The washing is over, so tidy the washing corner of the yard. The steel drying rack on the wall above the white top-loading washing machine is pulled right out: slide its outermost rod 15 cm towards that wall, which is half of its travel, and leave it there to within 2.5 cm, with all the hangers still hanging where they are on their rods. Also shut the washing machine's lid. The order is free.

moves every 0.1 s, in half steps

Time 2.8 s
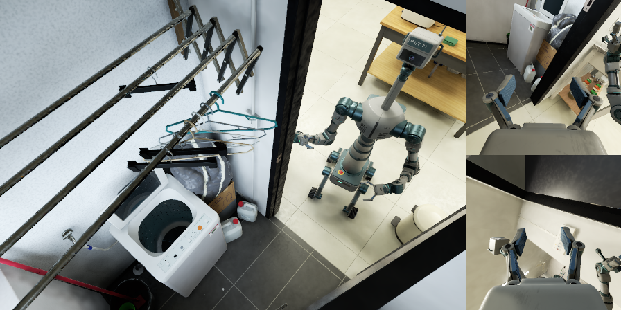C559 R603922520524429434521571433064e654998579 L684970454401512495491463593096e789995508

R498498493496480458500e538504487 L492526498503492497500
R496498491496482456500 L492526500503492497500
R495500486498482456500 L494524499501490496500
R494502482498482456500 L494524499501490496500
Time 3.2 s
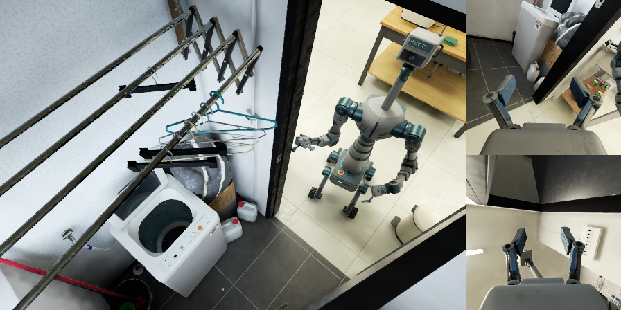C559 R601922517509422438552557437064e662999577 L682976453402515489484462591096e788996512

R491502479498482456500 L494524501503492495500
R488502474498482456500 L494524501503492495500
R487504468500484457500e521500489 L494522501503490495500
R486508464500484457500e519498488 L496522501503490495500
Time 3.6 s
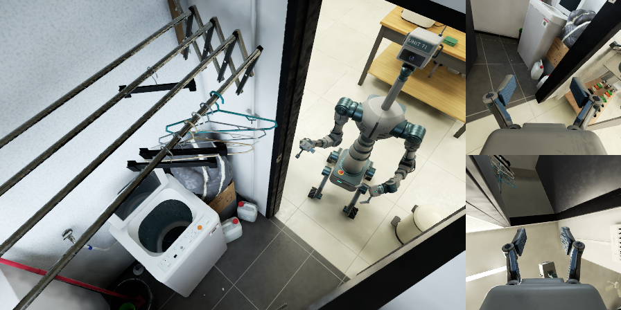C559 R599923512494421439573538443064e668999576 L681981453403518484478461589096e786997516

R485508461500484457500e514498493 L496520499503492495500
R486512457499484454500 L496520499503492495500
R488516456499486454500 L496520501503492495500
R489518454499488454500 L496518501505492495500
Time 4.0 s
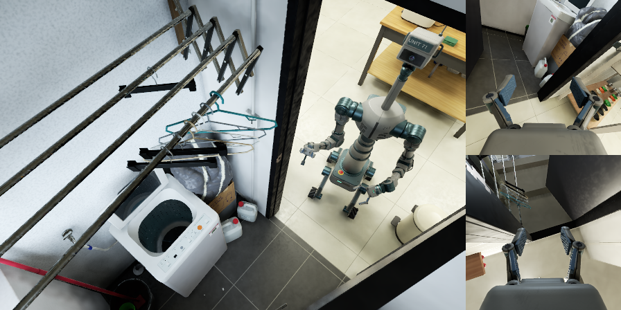C559 R595927501473427438589506454064e671998574 L679986452405523478470459586096e783997520

R487520453499488454500 L496518501505492495500
R483524453499488454500 L496518501506494493500
R478526454499490454500 L496516501506494493500
R472528454499492452500 L498514500505494495500
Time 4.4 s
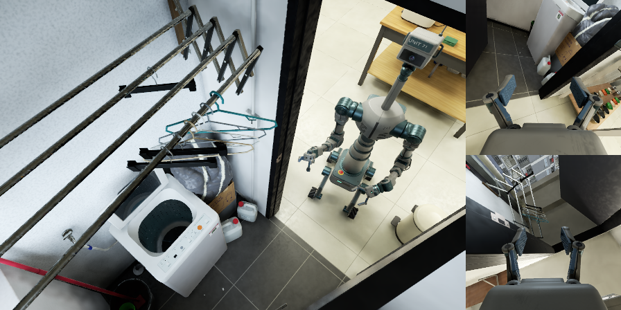C559 R591932490454438436589474462064e671998574 L678991452407528474464457583096e780998523

R468532455497494452500 L498516501505494495500
R463534458497496454500 L498514501506494493500
R461534459499496452500 L498514501506494493500
R460534461499498452500e424494508 L498512500506494493500
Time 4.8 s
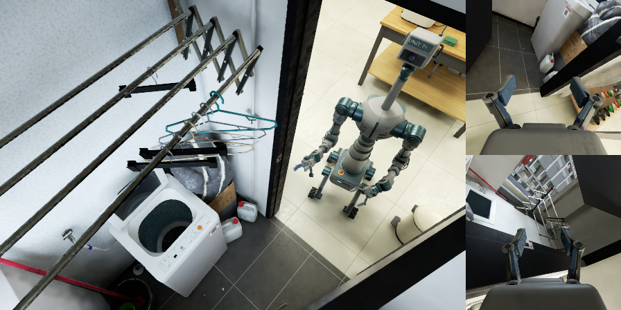C559 R583940481438456435575444466064e661998574 L678994452410533472459455579096e777999525

R462534462499498452500e431490495 L498512501506496493500
R464532462501500453500 L498512500506496493500
R463530464504500451500 L498510500505496495500
R467528467506500452500 L500508500505496495500
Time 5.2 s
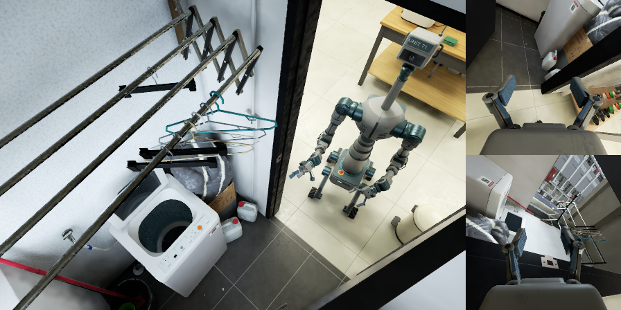C559 R574947472426481435551421466064e649996571 L677997452412538471454453576096e774999526

R469524468505502454500 L500508500505496495500
R473520469508502452500 L500508500507496496500
R474518471508502452500 L500508500507498496500
R479516476509504453500 L500506500505498495500
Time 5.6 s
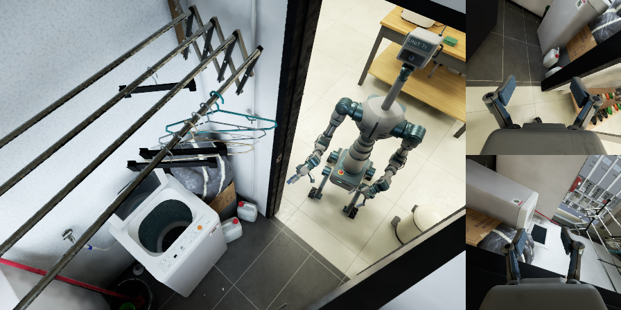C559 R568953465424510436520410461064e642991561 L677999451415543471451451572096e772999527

R483514477511504453500e474468440 L500504500505498495500
R487510478511504455500 L500504502505498495500
R488508483510504457500 L500506500505498497500
R491506485510502459500 L500506500503498497500
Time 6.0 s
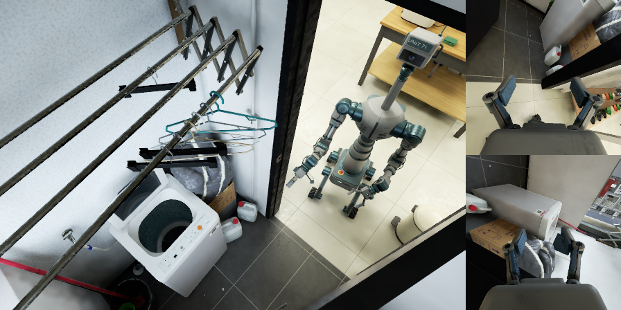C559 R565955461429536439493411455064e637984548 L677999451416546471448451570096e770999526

R495504488509502465500 L502504500503498497500
R495502495506502477500 L501502502503498497500
R498498500
R502496500500500498500
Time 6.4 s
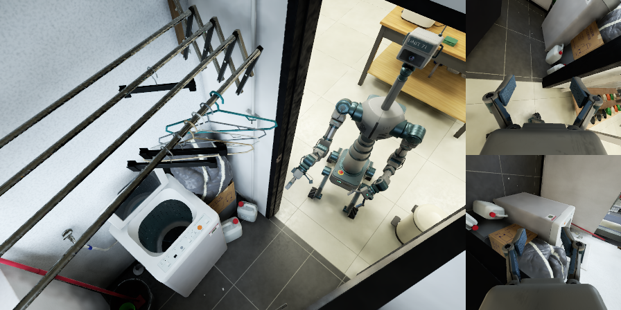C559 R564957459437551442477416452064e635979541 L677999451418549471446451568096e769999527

hold
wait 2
R501496502
R503494503 L501494502
hold
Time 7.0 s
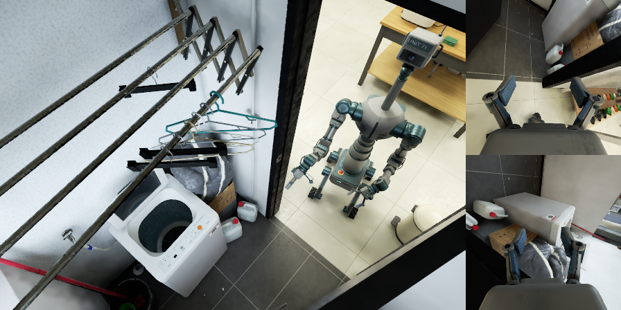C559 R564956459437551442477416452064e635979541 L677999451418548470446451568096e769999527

hold
hold
R501492502 L502492500
R501480502e511484488 L502482500e499488494
R501466502e520468484 L502470500e504476491
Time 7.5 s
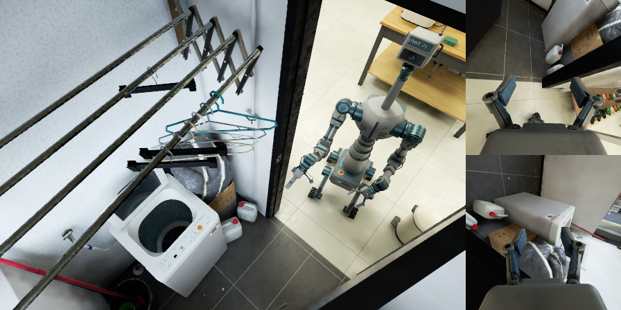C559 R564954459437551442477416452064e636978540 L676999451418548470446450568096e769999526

R502456500e522456485 L502460500500500502500e507462489
R501452502e522450485 L502454500e507458489
R501444502e521444482 L502446500e505456487
R502446500e516448485 L502448500e503458488
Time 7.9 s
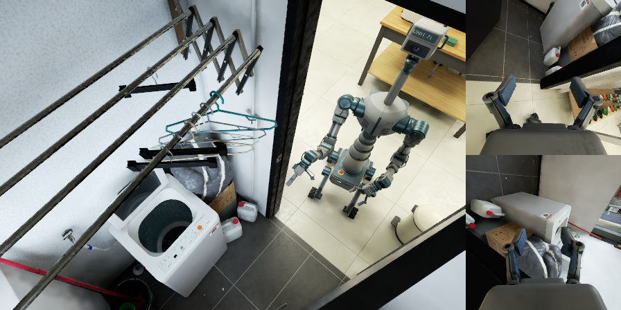C559 R564943459437551442477416452064e641967536 L677989451417548470447450568096e771990525

R501452502e513452491 L501454502e502460490
R502460500e512456495 L500460502e504460493
R502460500e511456497 L500460502e502458492
R501456502e512454495 L502456500e501458494
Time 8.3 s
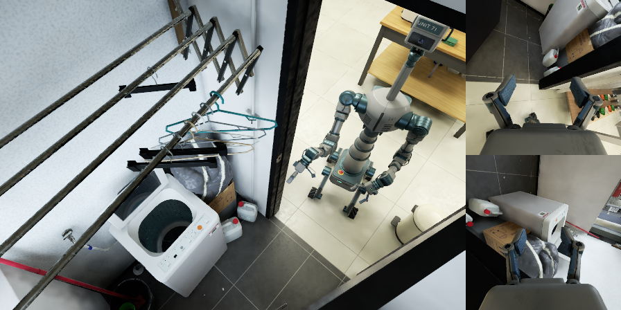C559 R564935459437551442477416451064e643957535 L676980451417548471447450568096e772981524

R501458502e512454495 L502458500e503458495
R501458502e509454496 L502458500e503458495
R500456502e507452496 L501456502e501458494
R500454502e510452494 L501456502e501458494
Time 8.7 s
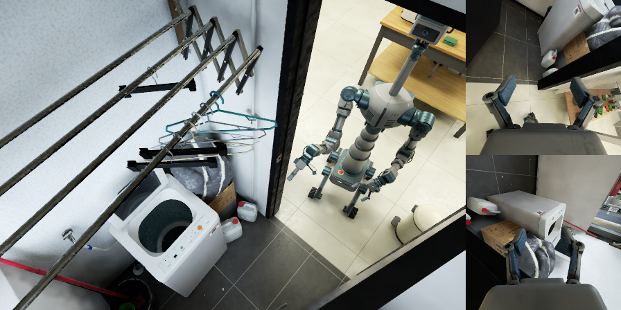C559 R564926459437551442477416451064e645947534 L677971451417548471447450568096e773972523

R502456500e510454494 L501458502e502458492
R502458500e510454494 L502458500e502458492
R501458502e510454494 L502458500e501458494
R501458502e510454494 L500458502e501458494
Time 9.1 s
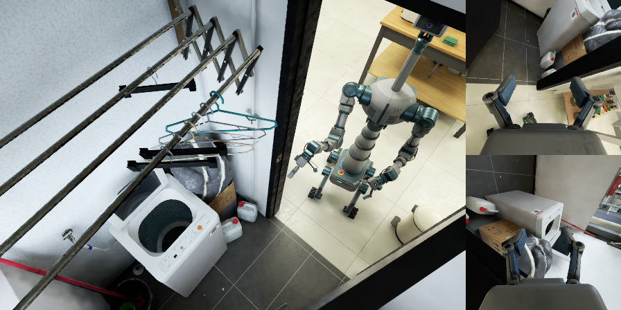C559 R564917459437551442477416451064e648937533 L677963451417548471447450568096e774963522

R501458502e510454494 L500458502e501458494
R501460502e510454492 L501460502e502458492
R501464502e512456493 L501464502e504458493
R502470500e514460495 L502472500e505460495
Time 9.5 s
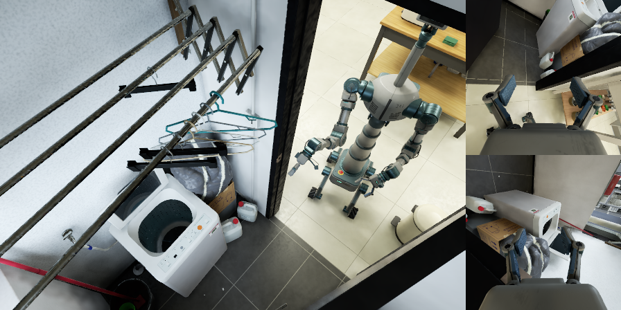C559 R564910459437551442477416451064e650928531 L677955451417548471447450568096e775954522

R501484502e512472493 L502484500e503476495
hold
hold
hold
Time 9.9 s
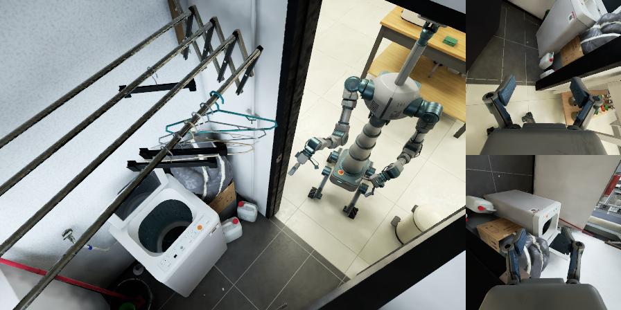C559 R564909459437551442477416451064e652925531 L677955451417548471447450568096e776951521

hold
R501494502 L501494502
B501500500
B505501498
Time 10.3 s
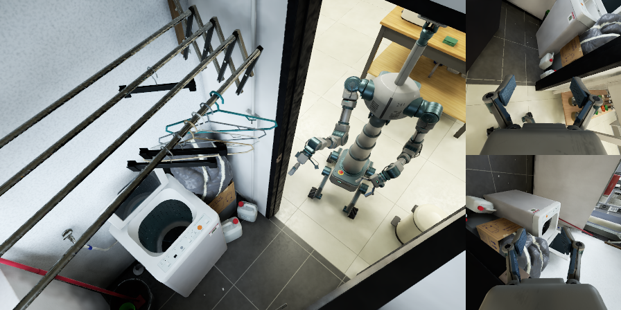C559 R564909459437551442477416451064e652925531 L677954451417548471447450568096e776951521

B510501496
B516502494
B521503492
B526504490
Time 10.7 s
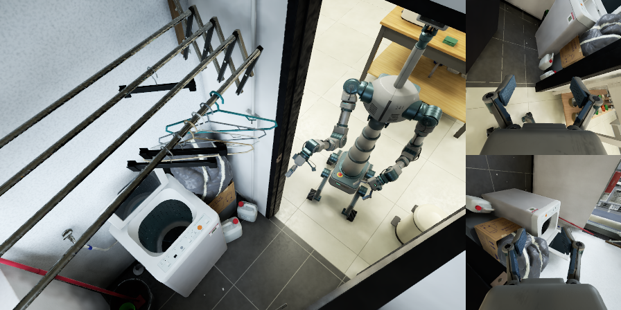C559 R560909456436551443476416452064e649925526 L672954446417548472448450569096e772951515

B532504489
B537505487
B541505485
B545506483
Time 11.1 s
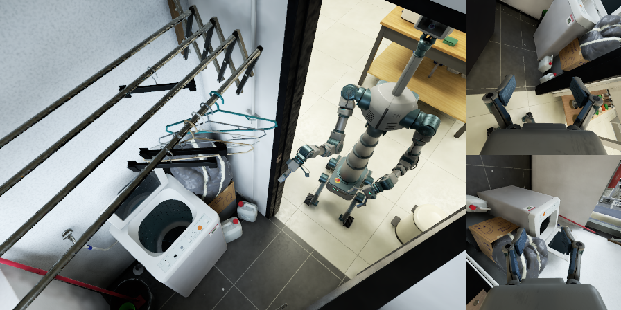C559 R548909447433551446474416453064e641925515 L659954432416548476451450572096e764951499

B550506482
B554507481
B557507479
L500498500500500498500 B560507477
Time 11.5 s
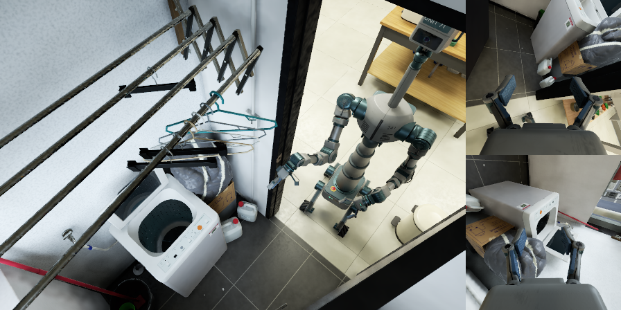C559 R531909436430551450471416454064e628925499 L641954414414548481456450574096e750951475

B563507476
L499496504 B567508476
B569508475
B571509474
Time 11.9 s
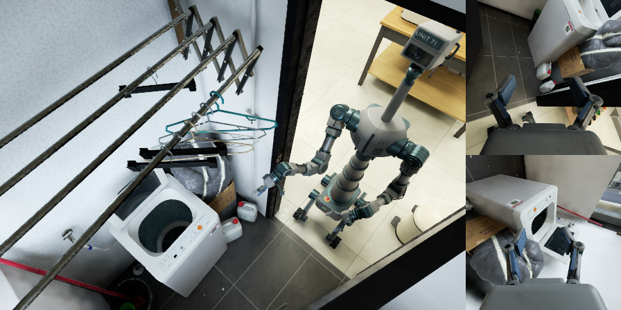C559 R509909425427551455467416457064e611925480 L617954395413549487461450577096e731951448

B572509474
B573509473
B574508473
B574508473
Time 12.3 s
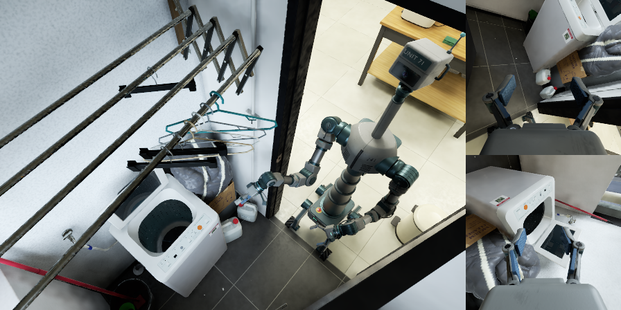C559 R487909415424551461465416459064e591925461 L594954377413548494467450580096e707951419

B574508473
B573509473
B573509473
B572508474
